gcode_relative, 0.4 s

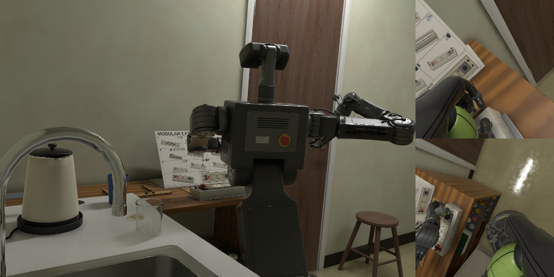R 236 -318 332, 8 94 -33, 34 -34 -88, 96, tips 15 -12 123, 21 106 124, 4 106 125, -13 107 122, -28 104 102. L 481 -106 42, 0 -1 -100, -99 -17 0, 8, tips 17 -31 104, 18 -65 108, 7 -43 74, -10 -40 66, -21 -39 59. Base. Camera -1418 559 534, 96 -23 -14, -23 -97 6

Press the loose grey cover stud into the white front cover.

T1 G91 G1 X1.4 Y-0.3 Z-0.4
T2 G91 G1 X1.3 Y-0.5 Z16.0 A0.0 B0.0 C0.0 S12.4
T2 M100 (thumb) 0.5 1.8 2.0
